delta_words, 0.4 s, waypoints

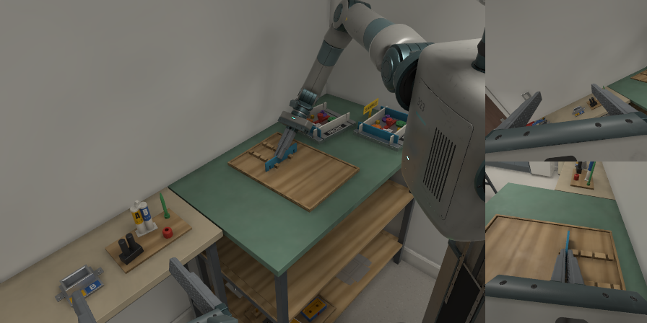R 64 852 1198, -51 71 -48, -68 0 73, 5. L -196 432 321, -62 7 78, 76 30 57, 128. Base. Camera 901, -5 59 81, 100 9 0

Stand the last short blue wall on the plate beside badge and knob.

R up 8 tipaway 0 close 5 L right 0 tipaway 0 B500500500
